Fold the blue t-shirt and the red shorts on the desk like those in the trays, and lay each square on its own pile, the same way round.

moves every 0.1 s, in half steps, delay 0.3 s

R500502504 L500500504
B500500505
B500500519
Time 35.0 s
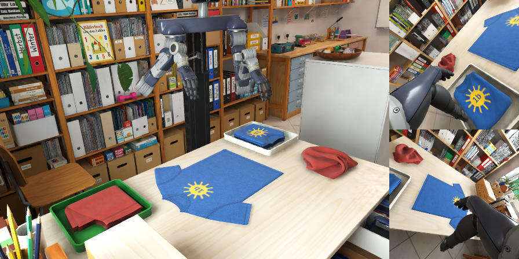C523 R492602608499600500541500409096t515488623i521606624m504606625r487607622l472604602e425601659 L580618639499600500458500591096t515512623i521394624m504394625r487393622l472396602e568624719

B500500537
B500500552
B500500560
B500500563
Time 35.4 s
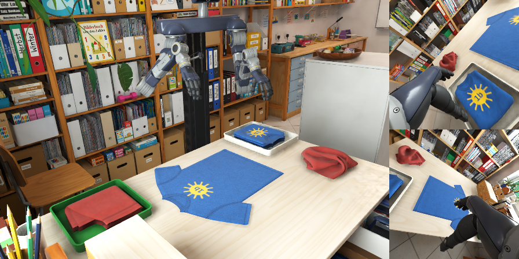C523 R497602607500600500545500410096t515488623i521606624m504606625r487607622l472604602e427601657 L583618642500600500455500589096t515512623i521394624m504394625r487393622l472396602e569624720

R497500504 B500500559
B500500548
B500500532
B500500515
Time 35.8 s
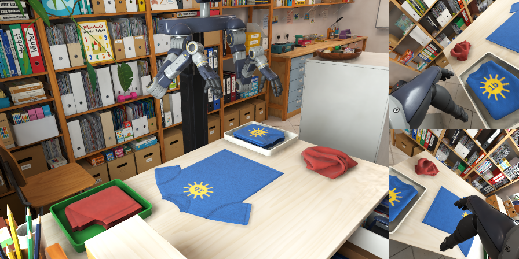C523 R522602608500600500560500420096t515488623i521606624m504606625r487607622l472604602e442601645 L600618658499600500439500580096t515512623i521394624m504394625r487393622l472396602e571624731

B501497503
B504490499
B507482499
B510474500
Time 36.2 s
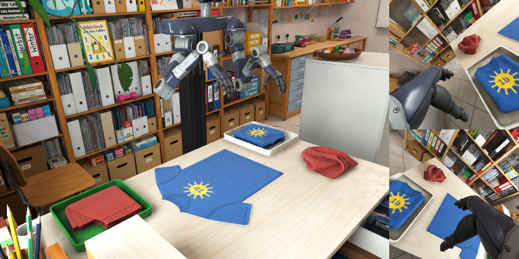C523 R532602610499600500566500425096t515488623i521606624m504606625r487607622l472604602e452601639 L606618666499600500433500574096t515512623i521394624m504394625r487393622l472396602e571624738

B513467501
B516460501
B518455501
B519449501
